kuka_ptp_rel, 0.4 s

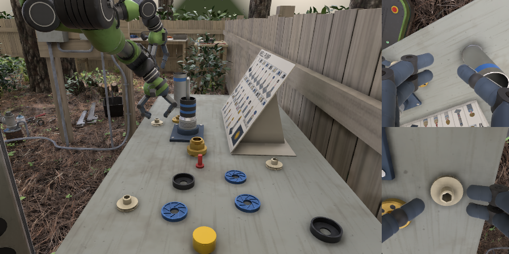R joints -49 12 59 -43 -70 -84, 421 63 27, 0 0 -100, -85 53 0, 46, tips 0 -32 130, 12 31 131, -12 31 131. L joints -4 -1 103 -16 -65 -154, 521 222 192, 0 0 -100, 94 34 0, 29, tips 0 24 145, 12 -23 147, -12 -23 146. Torso joints 816. Base. Camera -17 -781 365, 53 76 -37, 82 -57 1

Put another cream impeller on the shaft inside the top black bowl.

R: PTP_REL {A1 -0.08, A2 1.20, A3 -3.67, A4 -0.67, A5 1.74, A6 1.88}
R: GRIP(30.4)
R: SET_thumb({thumb_x 0.0, thumb_y 5.6, thumb_z -0.1})
R: SET_index({index_x 0.0, index_y -4.5, index_z 0.1})
R: SET_middle({middle_x 0.0, middle_y -5.3, middle_z 0.0})
L: GRIP(29.2)
